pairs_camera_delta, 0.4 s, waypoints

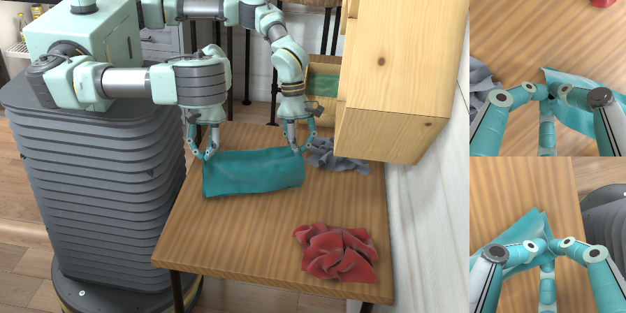R -77 -4 1207, -7 95 30, -59 -28 76, 1, tips 0 -10 145, 7 4 144, -7 3 144. L 170 -18 1225, 13 94 31, -44 34 -83, 0, tips 0 11 145, 5 -4 143, -6 -5 144. Base. Camera 846, 0 -79 -62

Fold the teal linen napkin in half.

R: position x=-3 y=-1 z=+46 rotation rx=-4.0 ry=+1.3 rz=-3.0 grip=-1 thumb thumb_x=+0 thumb_y=+9 thumb_z=-4 index index_x=-11 index_y=-6 index_z=-6 middle middle_x=+12 middle_y=-6 middle_z=-7 | L: position x=-3 y=+0 z=+45 rotation rx=-4.6 ry=-0.8 rz=+2.0 grip=-1 thumb thumb_x=+0 thumb_y=-10 thumb_z=-5 index index_x=-9 index_y=+7 index_z=-7 middle middle_x=+10 middle_y=+8 middle_z=-7 | base forward=+0 left=+0 turn_left=+0.0
